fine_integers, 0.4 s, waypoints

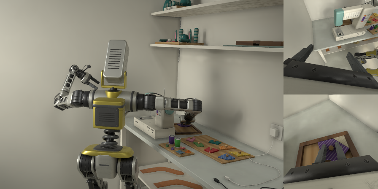R 592 -442 32, 79 21 -58, 26 -97 0, 29. L 489 238 317, 28 -77 -57, -96 -18 -23, 110. Base. Camera -1688 -405 646, 98 13 -17, 14 -99 3
59239,-44185,3230,-26649,-3500,-13813,2898,48886,23769,31708,17993,-16839,11515,11000,0,0,0

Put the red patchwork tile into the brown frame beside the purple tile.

59244,-44179,3732,-26571,-3584,-13893,3033,48889,23766,31707,17993,-16840,11515,11000,-9,0,-2
